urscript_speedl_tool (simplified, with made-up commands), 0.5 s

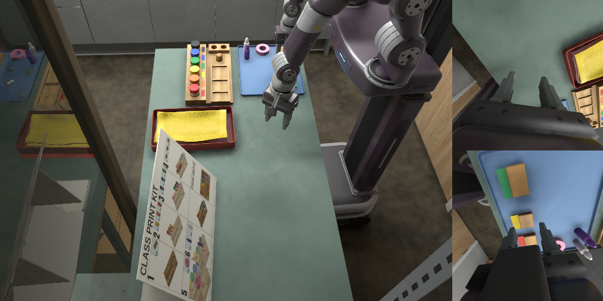R 231 1045 1217, -1 100 -1, -100 -1 -4, 48. L 158 947 799, 0 100 0, -84 0 55, 50. Base. Camera 1120, 0 81 58, 100 0 0

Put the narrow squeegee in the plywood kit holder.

right: speedl(in_tool([0.000, 0.011, 0.004, 0.01, 0.00, 0.00]), a=5)
right: rq_move(124)
left: speedl(in_tool([0.007, 0.010, 0.004, 0.01, 0.00, 0.00]), a=5)
left: rq_move(118)
set_base([-0.019, 0.002, 0.000])
